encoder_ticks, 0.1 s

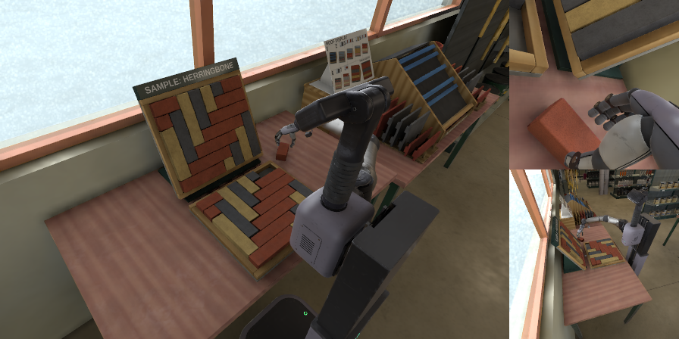R joints 77 72 100 69 -66 -58 -48, 540 -400 866, 0 0 -100, 82 58 0, 49, tips 13 10 105, 18 72 106, 3 72 105, -11 73 102. Torso joints 715. Base. Camera -177 523 1720, 53 -53 -66, -68 -73 6
2919,2872,3182,2831,1298,1385,1504,49,13,10,105,18,72,106,3,72,105,-11,73,102,715,0,0,2048

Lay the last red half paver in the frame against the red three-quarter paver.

2914,2860,3172,2828,1286,1406,1524,54,13,6,105,18,73,106,3,73,105,-11,73,102,715,0,0,2048
